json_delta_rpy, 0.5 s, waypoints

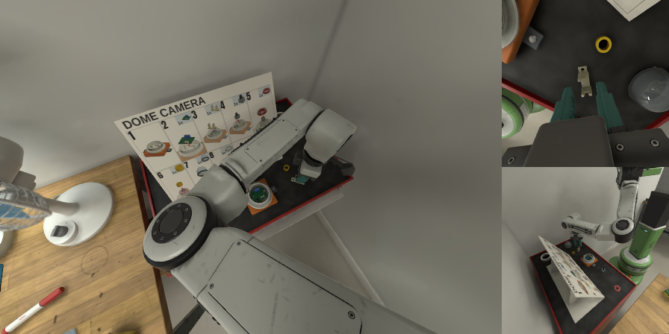R 688 -26 56, 0 0 -100, 88 -48 0, 30. Base. Head -11 64. Camera 503 183 571, 43 -8 -90, -19 -98 0

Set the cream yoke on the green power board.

{"arm": {"position": {"x": -1.1, "y": -0.2, "z": -27.7}, "rotation": {"roll": 0.0, "pitch": 0.0, "yaw": 0.1}}, "head": {"pan": 0.0, "tilt": -0.1}}
